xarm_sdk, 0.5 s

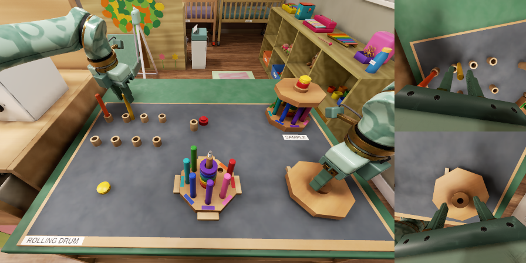R 392 -302 74, 0 1 -100, 41 -91 0, 60. L 668 237 106, 16 -7 -98, -41 -91 0, 30. Base. Head 0 46. Camera 196 0 440, 69 0 -73, 0 -100 0
right.set_servo_cartesian([391.8, -302.0, 73.9, -179.7, -0.2, 23.9])
right.set_gripper_position(467)
left.set_servo_cartesian([667.8, 236.5, 106.3, 179.9, -10.0, -24.3])
left.set_gripper_position(229)
base.move(0.0, 0.0, 0.0)
head.move(0.0, 46.4)

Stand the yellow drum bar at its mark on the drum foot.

right.set_servo_cartesian([391.8, -302.2, 73.8, -179.7, -0.2, 23.9])
left.set_servo_cartesian([668.3, 236.5, 106.7, 179.9, -10.0, -24.3])
left.set_gripper_position(0)
base.move(-0.1, 0.0, 0.0)
